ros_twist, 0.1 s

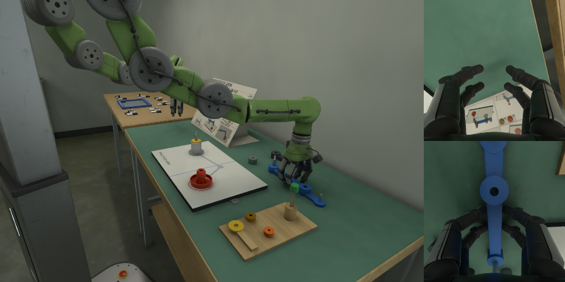R 518 -485 17, 0 0 -100, -92 39 0, 24, tips 19 -19 147, 18 21 147, -18 21 146, -18 -19 147. L 629 242 100, 1 0 -100, 76 64 0, 38, tips 18 27 147, 18 -27 147, -18 -27 147, -18 27 147. Base. Camera -227 -744 461, 70 60 -38, 66 -75 2

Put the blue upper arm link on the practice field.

right_twist: {linear: {x: 0.000, y: 0.000, z: 0.000}, angular: {x: 0.00, y: 0.00, z: 0.00}}
right_gripper: {position: 0.005}
right_thumb: {thumb_x: 0.000, thumb_y: 0.104, thumb_z: -0.040}
right_index: {index_x: 0.000, index_y: -0.138, index_z: -0.055}
right_middle: {middle_x: 0.000, middle_y: -0.144, middle_z: -0.056}
right_ring: {ring_x: 0.000, ring_y: 0.144, ring_z: -0.047}
left_twist: {linear: {x: 0.000, y: 0.000, z: 0.000}, angular: {x: 0.00, y: 0.00, z: 0.00}}
left_gripper: {position: 0.038}
left_thumb: {thumb_x: 0.000, thumb_y: 0.000, thumb_z: 0.000}
left_index: {index_x: 0.000, index_y: 0.000, index_z: 0.000}
left_middle: {middle_x: 0.000, middle_y: 0.000, middle_z: 0.000}
left_ring: {ring_x: 0.000, ring_y: 0.000, ring_z: 0.000}
cmd_vel: {linear: {x: 0.000, y: 0.000}, angular: {z: 0.00}}
